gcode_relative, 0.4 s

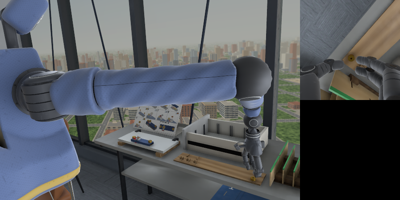R 850 -503 60, 8 0 -100, 69 72 6, 29, tips 0 -27 159, 15 25 160, -15 25 160. Base. Camera -163 -959 684, 64 73 -23, 74 -67 -8

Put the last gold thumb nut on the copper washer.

G91 G1 X-0.8 Y-0.4 Z-2.9 A0.4 B3.7 C0.1 S28.8
